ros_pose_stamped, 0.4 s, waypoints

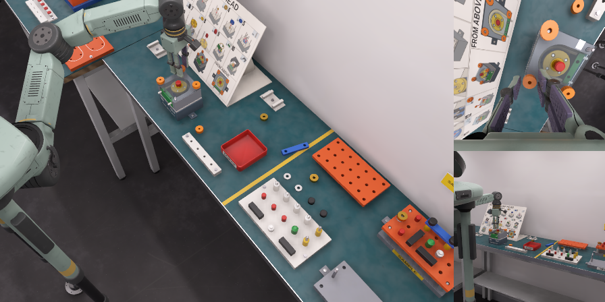R 771 -46 120, 0 0 -100, -100 -2 0, 32. Base. Camera 44 -779 1144, 44 34 -83, 58 -81 -3
pose: {position: {x: 0.7707, y: -0.0464, z: 0.1196}, orientation: {x: 0.713, y: -0.701, z: 0.000, w: 0.000}}
gripper: {position: 0.0320}
base: {forward: 0.0000, left: 0.0000, turn_left: 0.000}

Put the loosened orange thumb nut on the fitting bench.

pose: {position: {x: 0.7709, y: -0.0460, z: 0.1201}, orientation: {x: 0.354, y: -0.935, z: 0.001, w: 0.000}}
